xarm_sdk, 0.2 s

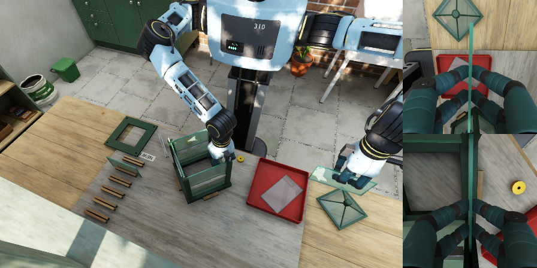R 465 21 108, -2 1 -100, -69 73 3, 0, tips 19 -5 130, 19 7 131, -19 6 130, -19 -6 130. L 486 365 260, 0 0 -100, 100 -4 0, 0, tips 19 6 130, 19 -6 130, -19 -6 131, -19 6 131. Camera 846 125 810, -54 -25 -80, -35 93 -5
right.set_servo_cartesian([464.6, 21.4, 107.6, 178.4, -0.5, -136.5])
right.set_gripper_position(0)
right.move_thumb(18.8, -5.4, 130.1)
right.move_index(18.6, 7.0, 130.5)
right.move_middle(-18.6, 6.4, 130.4)
right.move_ring(-18.6, -6.0, 130.1)
left.set_servo_cartesian([485.6, 365.4, 259.8, 179.9, 0.0, 87.9])
left.set_gripper_position(0)
left.move_thumb(18.7, 6.3, 130.1)
left.move_index(18.6, -6.0, 129.9)
left.move_middle(-18.6, -6.4, 130.7)
left.move_ring(-18.6, 5.9, 131.0)

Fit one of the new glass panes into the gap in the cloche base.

right.set_servo_cartesian([464.4, 21.0, 102.3, 178.5, -0.5, -136.6])
right.set_gripper_position(4)
right.move_thumb(18.8, 17.7, 115.6)
right.move_index(18.6, -27.0, 104.9)
right.move_middle(-18.6, -28.5, 103.5)
right.move_ring(-18.6, 26.1, 107.1)
left.set_servo_cartesian([485.4, 365.2, 260.2, 179.9, 0.0, 87.9])
left.move_thumb(18.4, -13.7, 119.0)
left.move_index(18.6, 27.8, 102.1)
left.move_middle(-19.6, 28.6, 104.7)
left.move_ring(-18.6, -31.0, 101.1)
